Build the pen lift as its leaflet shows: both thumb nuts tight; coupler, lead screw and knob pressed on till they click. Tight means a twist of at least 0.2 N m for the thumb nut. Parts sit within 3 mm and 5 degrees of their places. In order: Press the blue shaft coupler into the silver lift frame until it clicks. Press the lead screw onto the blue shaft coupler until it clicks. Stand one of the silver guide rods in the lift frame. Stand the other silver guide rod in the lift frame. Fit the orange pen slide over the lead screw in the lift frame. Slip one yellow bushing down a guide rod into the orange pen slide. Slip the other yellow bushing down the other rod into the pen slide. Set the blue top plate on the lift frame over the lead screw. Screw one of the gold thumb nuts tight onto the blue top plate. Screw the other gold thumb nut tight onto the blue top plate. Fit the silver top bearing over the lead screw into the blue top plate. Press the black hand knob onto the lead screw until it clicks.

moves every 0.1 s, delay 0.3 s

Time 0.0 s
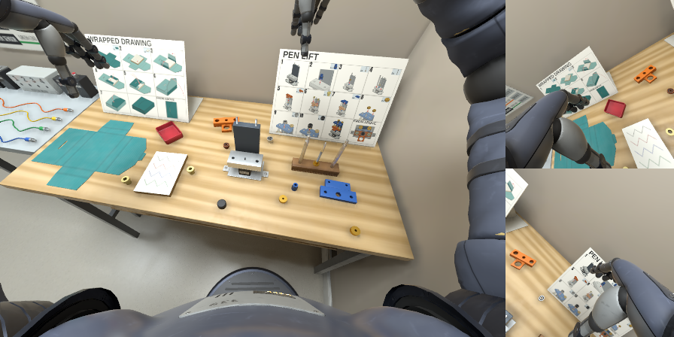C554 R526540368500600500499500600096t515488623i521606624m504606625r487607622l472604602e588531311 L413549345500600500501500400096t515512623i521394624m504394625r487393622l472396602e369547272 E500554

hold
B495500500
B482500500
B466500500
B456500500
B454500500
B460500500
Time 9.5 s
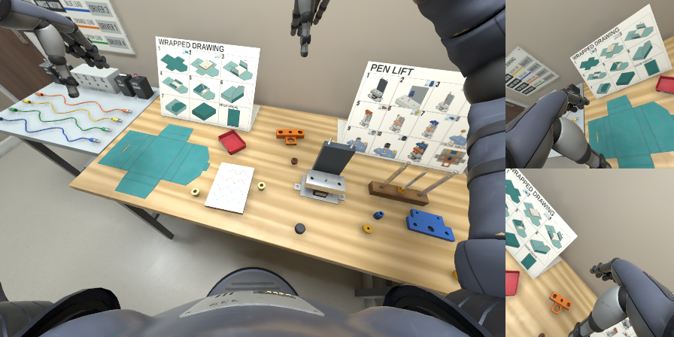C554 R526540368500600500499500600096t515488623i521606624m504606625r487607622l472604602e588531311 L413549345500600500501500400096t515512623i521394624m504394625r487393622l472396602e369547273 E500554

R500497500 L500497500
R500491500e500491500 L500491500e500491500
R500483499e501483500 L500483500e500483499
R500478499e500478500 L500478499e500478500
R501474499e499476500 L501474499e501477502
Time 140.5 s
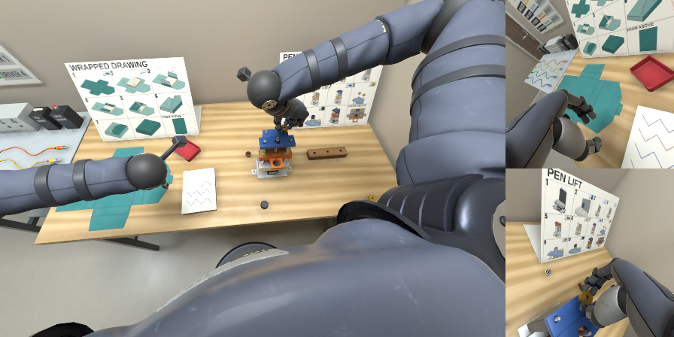C561 R524609349502600502579498561017t514529624i524561626m506561625r490540559l479539554e575533335 L427628310500600500585500447030t515476624i524430625m506431625r490460567l479461560e377561263 E479561

R500500502500556501500e503509501
R500500502500556501500
R500500501500556501500m500490496r500502499
R500500501500556501500e524506494
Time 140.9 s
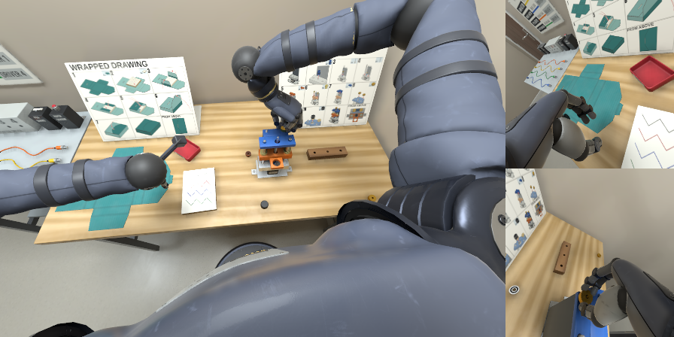C561 R524609349503600500595497469017t514530624i525561626m506561625r490541557l478541552e568534338 L426628310500600500585500447030t515476624i524430625m506431625r490460567l479461560e377560264 E479561

R500500501500556501500
R500500501500556501500
R500500501500556501500
R500500501501556500500
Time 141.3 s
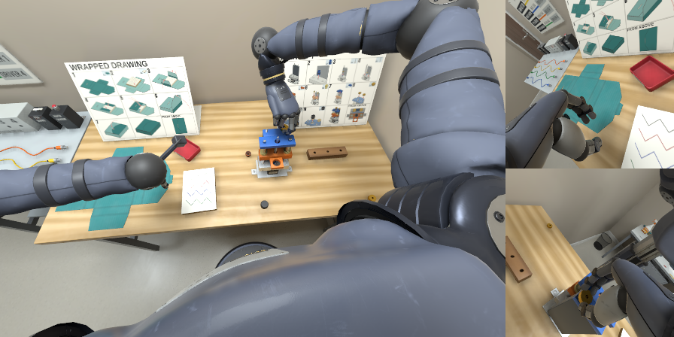C561 R524609349502600497539497408017t515530624i525561626m506561625r490543556l478541551e574537337 L426628310500600500585500447030t515476624i524430625m506431625r490460567l479461560e377560263 E479561

R500500501501556500500t503520493i497487495m499491496
R501500501501556501500
R501500501501555501500
R500500500500551501500
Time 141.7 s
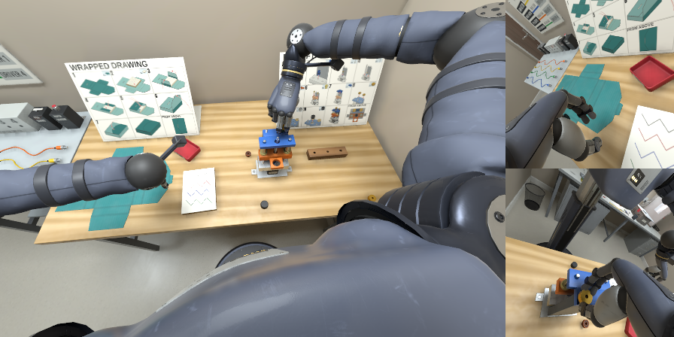C561 R524609349500600497455497411017t515529624i525561626m506561625r490543556l478541551e591540330 L426628310500600500585500447030t515476624i524430625m506431625r490460567l479461560e377560264 E479561

R500500500500546501500
R499499500500530501500
R499499500500512501500
hold
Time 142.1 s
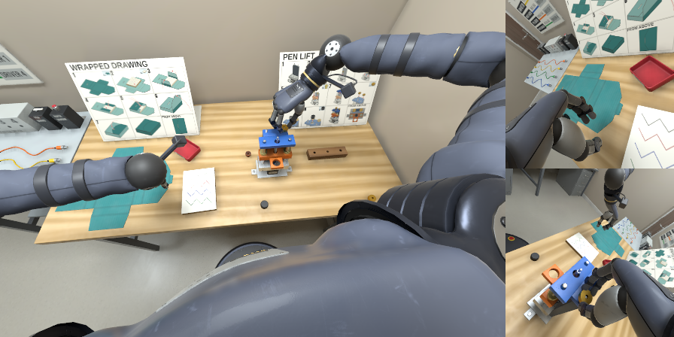C560 R524609349498600499404497473016t516529624i524561626m505561625r490543556l478541551e609542316 L426628310500600500585500447030t515476624i524430625m506431625r490460567l479461560e377560264 E479561

Rm500493497
Rt502518495i498489497m500494498
R500500500501499499500t501508498i499495499m500497499
Rt500499500i500501500m500501500
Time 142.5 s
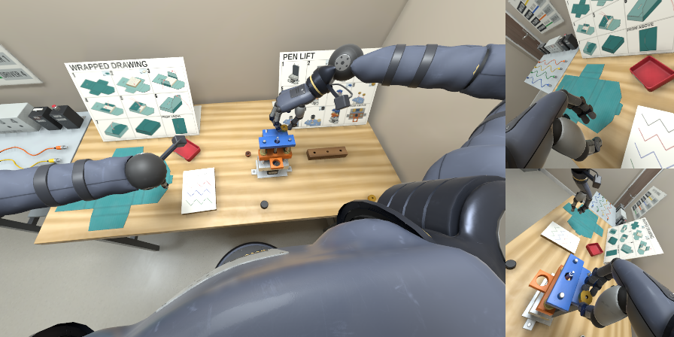C561 R524609349496600500400496500017t516529624i524561625m505560624r490543556l478541551e614543310 L426628310500600500585500447030t515476624i524430625m506431625r490460567l479461560e377560263 E479561

R500500500500499500500t500498500i500502500m500502500
R500500501500498500500t500497500i500503500m500503500
R500500501500486499500t500497500i500504500m500504500
R500500500500472500500t500497500i500506499m500505500r500500503l500499502e483493518
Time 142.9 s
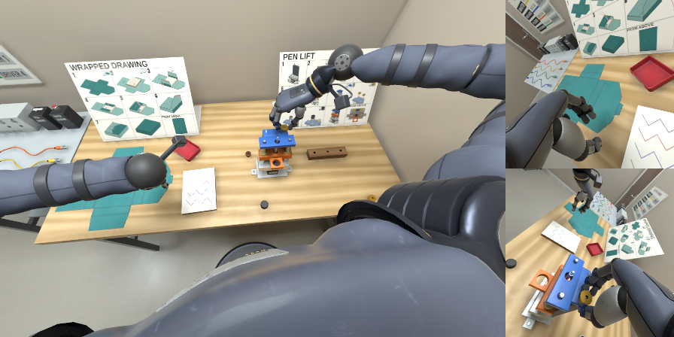C561 R524609349497600500400497499020t516527624i524562626m505561625r490543556l478541551e614543310 L426628310500600500585500447030t515476624i524430625m506431625r490460567l479461560e377560264 E479561

R500501500499459500500t500499500i499505499m500504500r500499504l501498505
R499500500500449500500m501503500r500496505
R499500500500445500500r500498505l500499503
R499500500500444500500r500500504l500500502
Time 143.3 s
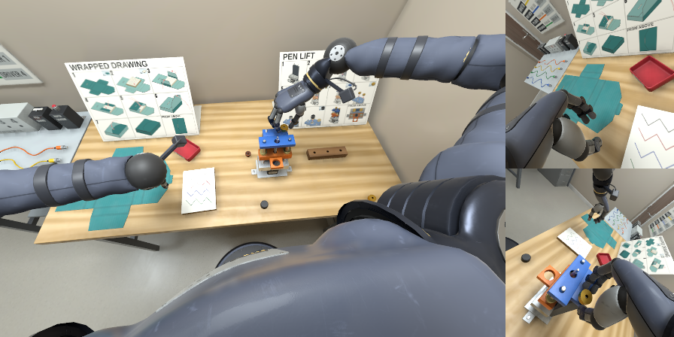C560 R524608349497600500405497470028t516524624i524567625m506566625r490543558l478541552e610541314 L426628310500600500585500447030t515476624i524430625m506431625r490460567l479461560e377560264 E479561

R499500499500444499500r500501503l500500502
R500500499500444499500r500500502
R500500500500444499500r500500502l500500502e457493519
R500500500500444499500
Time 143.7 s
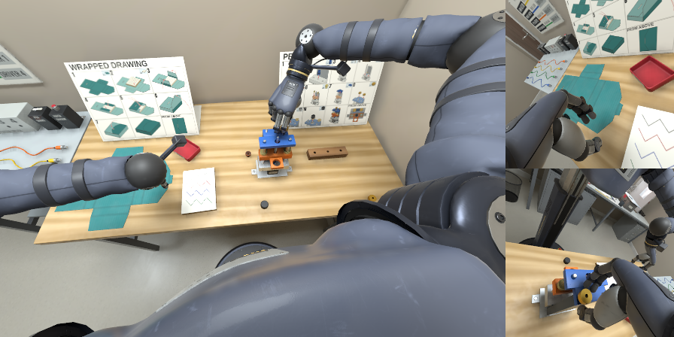C561 R524608349498600498459497409030t516524624i523569625m506569625r490541564l478539557e594540328 L426628310500600500585500447030t515476624i524430625m506431625r490460567l479461560e377560263 E479561

R500500500501444499500r500500501
R500500500501445499500l501500501
R500500500501445499500e478483503
R500500500501444499500e483478500
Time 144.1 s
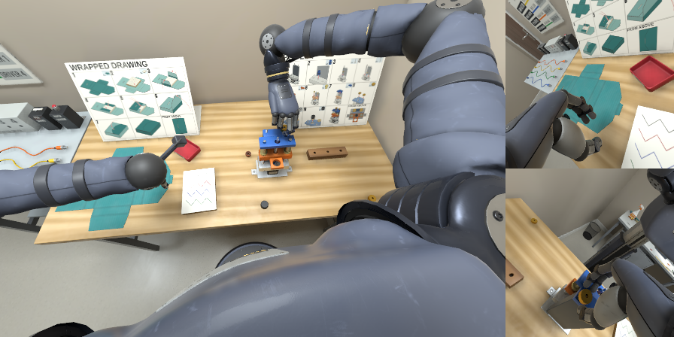C561 R524609349500600497542497409030t516524624i523569625m506569625r490541566l478539559e576538336 L427628310500600500585500447030t515476624i524430625m506431625r490460567l479461560e377560263 E479561

R500500500501444499500
R500500500500444500500
R501500500500445500500e510488495
R501500500501445500500
